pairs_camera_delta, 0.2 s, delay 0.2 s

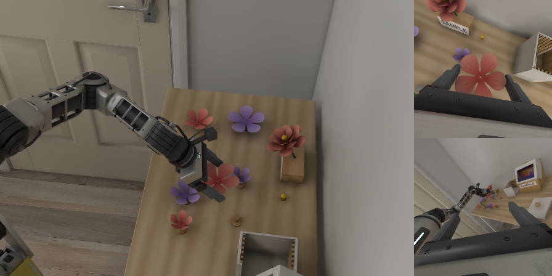R -384 302 946, 73 -47 49, 59 80 -11, 110. L 29 104 1348, 63 49 61, 2 76 -65, 98. Base. Camera 1221, 1 -64 -77

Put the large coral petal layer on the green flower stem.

R: position x=+0 y=+0 z=+0 | L: position x=-15 y=-28 z=+12 rotation rx=+0.5 ry=-11.0 rz=-12.7 grip=-1 | base forward=+0 left=+0 turn_left=+0.0
